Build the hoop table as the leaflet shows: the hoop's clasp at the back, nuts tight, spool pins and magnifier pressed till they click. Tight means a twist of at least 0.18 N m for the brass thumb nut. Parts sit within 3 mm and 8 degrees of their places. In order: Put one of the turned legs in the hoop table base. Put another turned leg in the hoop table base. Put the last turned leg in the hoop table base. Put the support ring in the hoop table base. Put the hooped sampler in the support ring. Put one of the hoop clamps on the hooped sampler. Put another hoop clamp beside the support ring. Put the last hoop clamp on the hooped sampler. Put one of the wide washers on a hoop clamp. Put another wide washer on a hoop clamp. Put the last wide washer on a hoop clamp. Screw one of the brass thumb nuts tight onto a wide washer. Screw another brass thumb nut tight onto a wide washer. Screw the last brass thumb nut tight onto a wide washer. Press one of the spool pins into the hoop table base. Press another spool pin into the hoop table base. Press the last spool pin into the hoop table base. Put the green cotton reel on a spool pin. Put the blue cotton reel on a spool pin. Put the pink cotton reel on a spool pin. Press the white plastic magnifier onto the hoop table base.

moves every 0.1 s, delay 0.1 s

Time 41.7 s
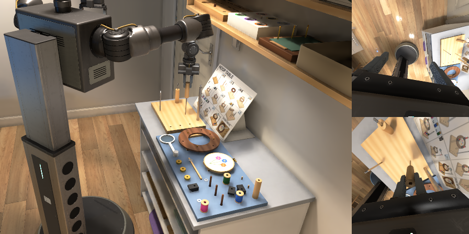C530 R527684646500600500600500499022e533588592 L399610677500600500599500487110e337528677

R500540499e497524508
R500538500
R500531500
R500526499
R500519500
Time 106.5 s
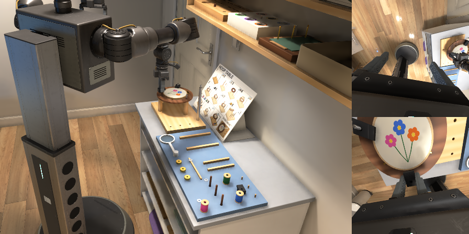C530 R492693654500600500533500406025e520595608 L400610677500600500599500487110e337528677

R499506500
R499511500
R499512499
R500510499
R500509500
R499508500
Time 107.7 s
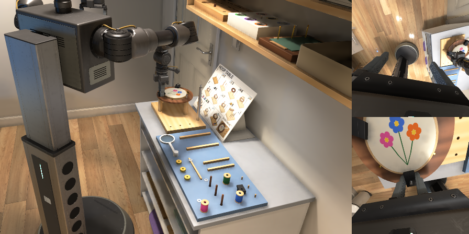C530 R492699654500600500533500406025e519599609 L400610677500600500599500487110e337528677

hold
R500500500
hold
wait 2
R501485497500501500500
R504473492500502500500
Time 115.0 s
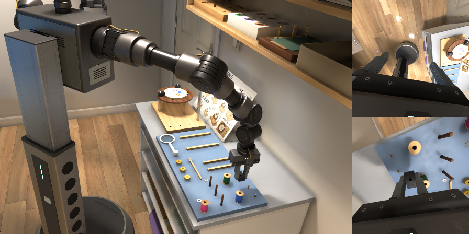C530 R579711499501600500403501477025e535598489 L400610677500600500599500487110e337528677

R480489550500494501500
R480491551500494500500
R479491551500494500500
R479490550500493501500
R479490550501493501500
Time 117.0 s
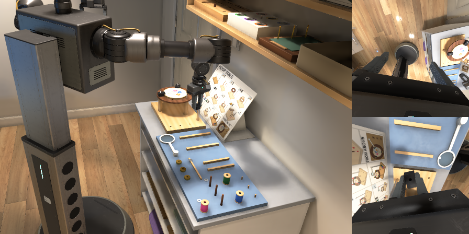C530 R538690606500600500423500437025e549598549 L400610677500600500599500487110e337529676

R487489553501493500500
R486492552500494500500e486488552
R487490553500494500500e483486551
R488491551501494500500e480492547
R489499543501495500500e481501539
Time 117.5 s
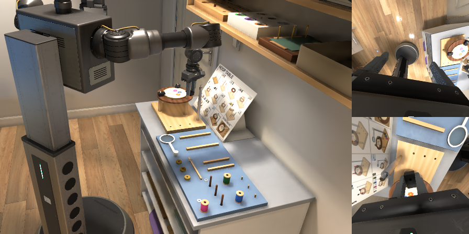C530 R530684633500600499431500428025e542591577 L400610677500600500599500487110e337529676

R491506535501496500500
R495513522500497500500
R498515510
R500510503
hold
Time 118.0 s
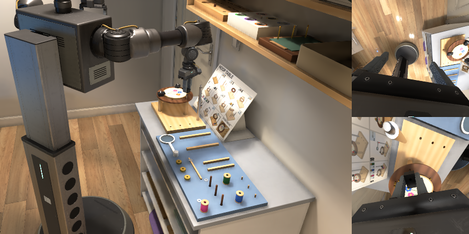C530 R527689647500600499435499424025e534594592 L400610677500600500599500487110e337528677

hold
hold
hold
hold
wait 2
R500504500
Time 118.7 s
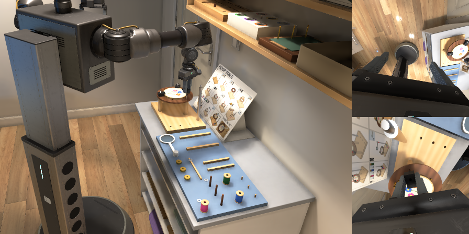C530 R527689646500600500435500424025e534594592 L400610677500600500599500487110e337528677

R501508500
R501509500
R501507500
R500504500
hold
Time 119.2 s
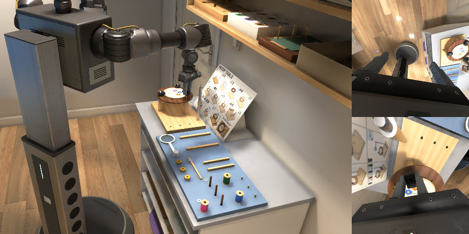C530 R527693647500600500435500424025e533596592 L400610677500600500599500487110e337528677

hold
R500506499
R500512499
R500513499
R501509500
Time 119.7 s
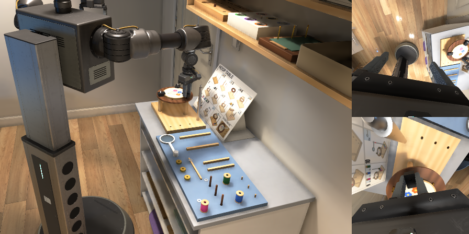C530 R527696646500600500435499424025e533598592 L400610677500600500599500487110e337528677

R500508500
R500508500
hold
R500501500
hold
hold
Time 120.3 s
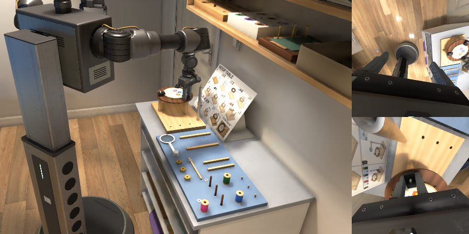C530 R527699646500600500435500424025e532601593 L400610677500600500599500487110e337528677

R500501500500499500511
hold
hold
hold
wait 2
R499485499
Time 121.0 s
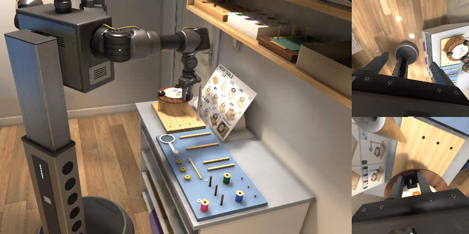C530 R527700646500600500435500424036e532601593 L400610677500600500599500487110e337528677

R499471496500501500500
R495468484500502500500
R490476469500504500500
R487489456500506500500
R487501449500507500500
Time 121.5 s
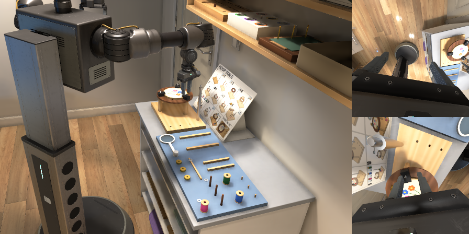C530 R525688640500600500433500426036e537594586 L399610678500600500599500487110e337528677

R490509447500507501500
R494511447499507501500e514505459 Le499500500
R498513447499507500500e512506459
R500513447500508500500e511507454
R502514447500508501500e508510453
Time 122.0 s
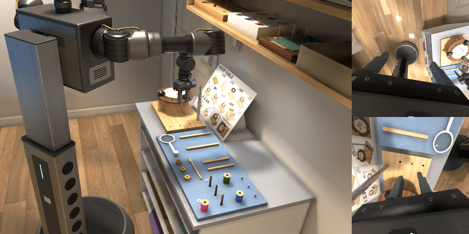C530 R522692613501600500424501435036e546596564 L400610677500600500599500487110e337528677

R504515447500508501500e506508451
R505516447500507500500
R505517447499507500500
R506516449499507500500
R506515448500508500500
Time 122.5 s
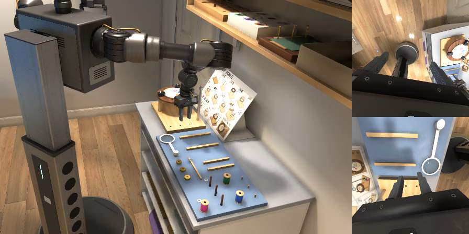C530 R524700585500600500416500446036e549601539 L400610677500600500599500487110e337528677

R506515449500508500500
R506516447500508500500
R506516449500507500500
R506515451500507500500
R505512457500506500500
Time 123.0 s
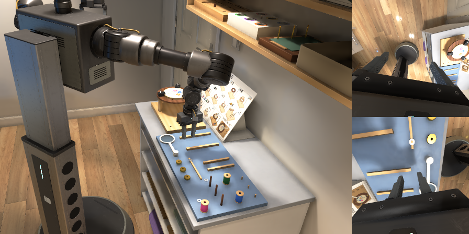C530 R528708558500600500409500458036e545603511 L400610677500600500599500487110e337528677

R504510463500506500500
R503508472500504500500
R502506481500503500500
R501503490
hold
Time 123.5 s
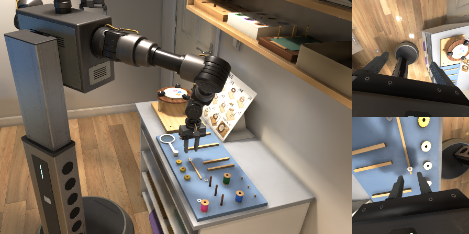C530 R530713541500600500406500467036e539601497 L400610677500600500599500487110e337528677

hold
R500500501
hold
R500500500500500500494
hold
hold
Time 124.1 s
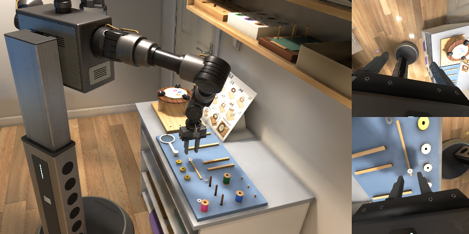C530 R531714540500600500406500467036e539601496 L400610677500600500599500487110e337528677

hold
hold
hold
R500509501
R501518501
R501522501
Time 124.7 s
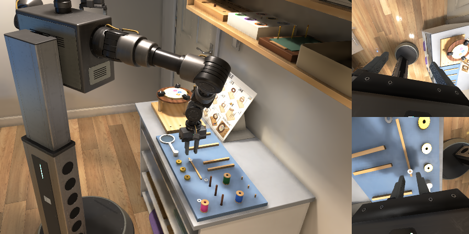C530 R531716540500600500406500467030e539601497 L400610677500600500599500487110e337528677

R501521501501500500500
R500517500
R499512499
R499506500
hold
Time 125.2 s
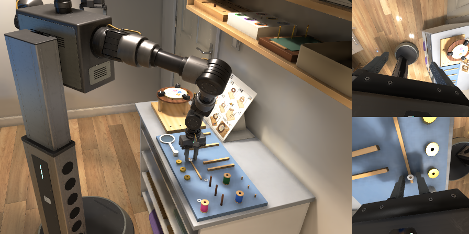C530 R531725540500600500406500467030e542606503 L400610677500600500599500487110e337528677

R500500500
hold
hold
R500500500500500500470
hold
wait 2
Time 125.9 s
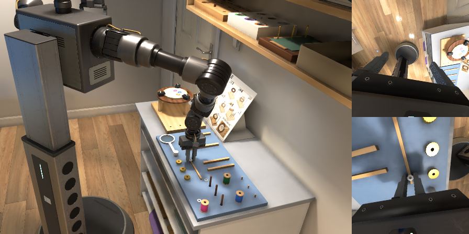C530 R531726540500600500406500467017e542606503 L400610677500600500599500487110e337528677

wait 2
R499485505
R498472513
R496471528
R495477543
R494481553
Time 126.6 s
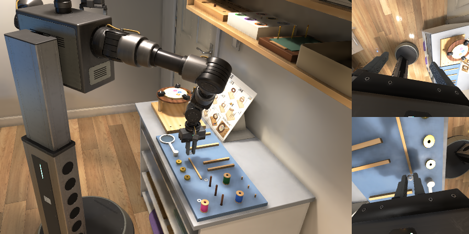C530 R530717546500600501406500467017e542604502 L400610677500600500599500487110e337528677

R494483556
R494484555
R493484554e511499555
R492483553
R493483553
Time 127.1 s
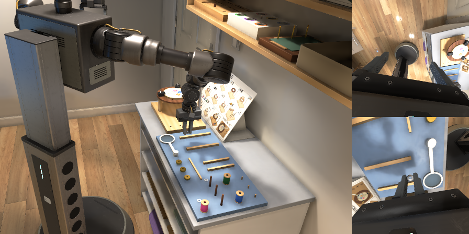C530 R526708574500600501406500467017e548605527 L400610677500600500599500487110e337528677

R493484554
R493484554
R494485554
R494486554
R494487555e489491554
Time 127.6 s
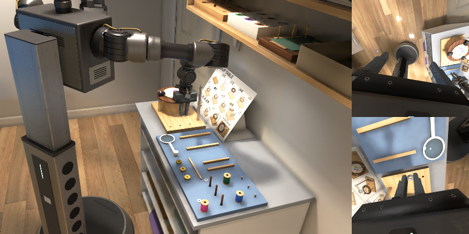C530 R522699602500600500406500467017e548603554 L400610677500600500599500487110e337528677

R494488556
R495490557
R495492556
R496494555
R497494556
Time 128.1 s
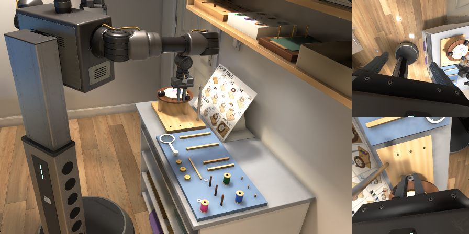C530 R518694631500600500406500467017e540600580 L400610677500600500599500487110e337528677

R497495556500500499500
R497496557
R497498556
R497498554
R498499548
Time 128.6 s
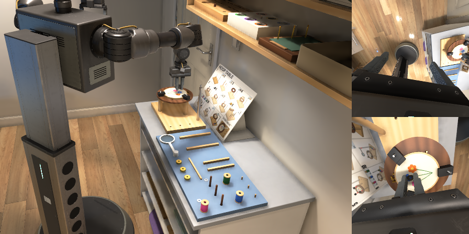C530 R516692661500600499406499467017e522600606 L400610677500600500599500487110e337528677

R499499541
R499500531
R499499521
R500499511
hold
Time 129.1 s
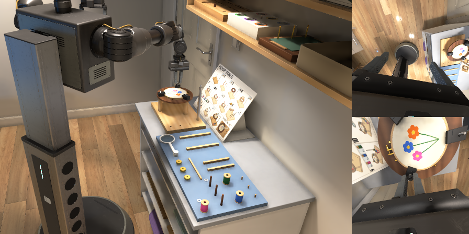C530 R514691680500600500406500467017e495604624 L399610678500600500599500487110e337528677

hold
hold
R501500500
hold
hold
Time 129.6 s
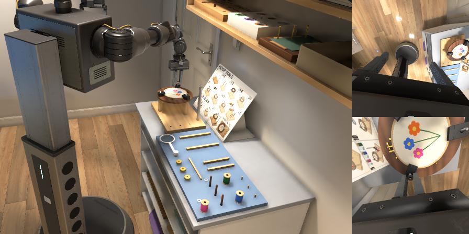C530 R515691681500600500406500467017e492605625 L400610677500600500599500487110e337528677

hold
hold
hold
hold
hold
R500504500
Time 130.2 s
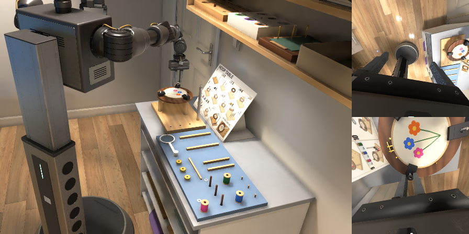C530 R515691681500600500406500467017e492605626 L400610677500600500599500487110e337528677

R501508500
R500509500
R500508500
hold
hold
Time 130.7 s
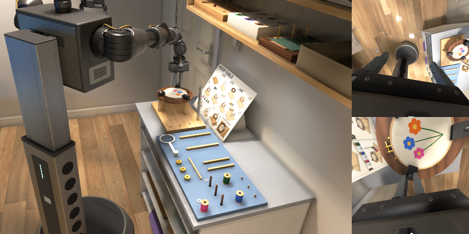C530 R515694682500600500406500467017e490608626 L400610677500600500599500487110e337528677

hold
R500502499
R500504499
hold
hold
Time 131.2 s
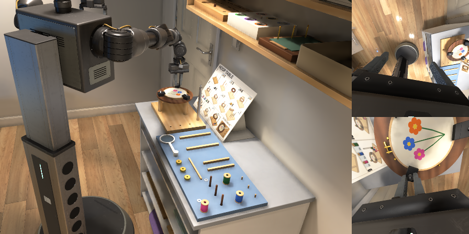C530 R515696681500600500406500467017e490609626 L400610677500600500599500487110e337528677

R500500500
hold
R500500500
hold
hold
R500500500500500500511
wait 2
